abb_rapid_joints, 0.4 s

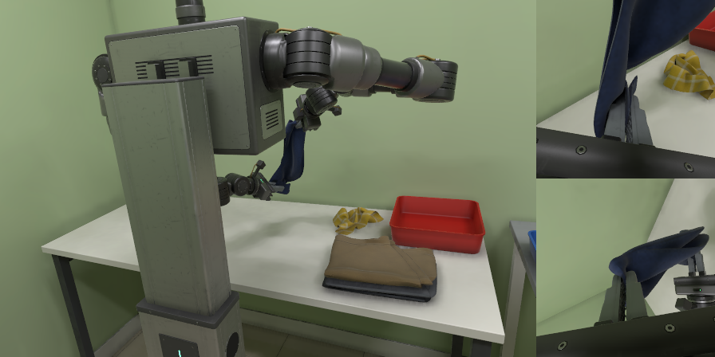R joints 73 45 -84 138 -35 -51 16, 495 -87 426, 66 58 -48, -36 -32 -88, 4. L joints -2 2 -31 96 4 -22 -27, 530 15 175, 85 -42 -32, -53 -72 -44, 4. Torso joints 930. Base. Camera -715 -499 636, 87 39 -30, 39 -92 -8
T_ROB_R: MoveAbsJ [72.9,45.1,-84.4,137.9,-34.9,-51.0,16.0], vmax, fine, tool0;
T_ROB_R: g_MoveTo 4.1;
T_ROB_L: MoveAbsJ [-1.9,2.1,-30.7,95.8,3.9,-22.0,-27.3], vmax, fine, tool0;
T_ROB_L: g_MoveTo 4.0;
Set_torso [930.4];
Set_base [0.0,0.0,0.0];

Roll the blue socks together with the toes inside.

T_ROB_R: MoveAbsJ [64.0,49.3,-80.9,140.0,-26.8,-50.7,3.5], vmax, fine, tool0;
T_ROB_R: g_MoveTo 1.9;
T_ROB_L: MoveAbsJ [-3.1,0.5,-26.4,96.1,-1.6,-20.6,-11.9], vmax, fine, tool0;
T_ROB_L: g_MoveTo 0.0;
Set_base [0.1,0.0,0.0];
